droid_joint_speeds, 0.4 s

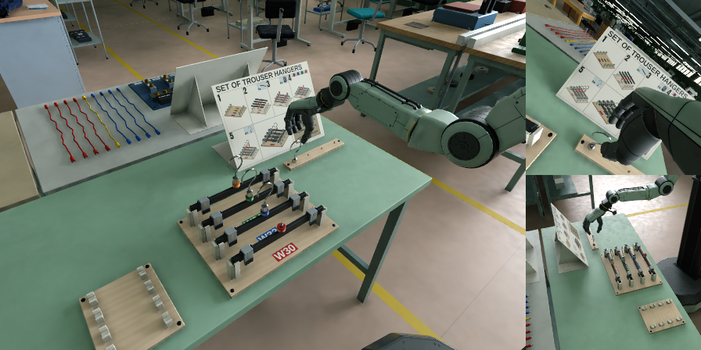R joints 19 25 69 1 -52 -1, 738 -206 136, 8 -2 -100, 95 -32 8, 40, tips 20 27 149, 27 85 150, 5 86 150, -16 86 145. Torso joints 827. Base. Camera 321 621 709, 43 -64 -63, -82 -57 2

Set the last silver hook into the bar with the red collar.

[0.01, 0.07, -0.45, 0.04, 0.41, -0.05, 0.75, 0.000, 0.012, 0.000, 0.000, -0.015, 0.000, 0.000, -0.012, 0.000, 0.000, -0.013, 0.000, 0.000, 0.000, 0.000, 0.000]
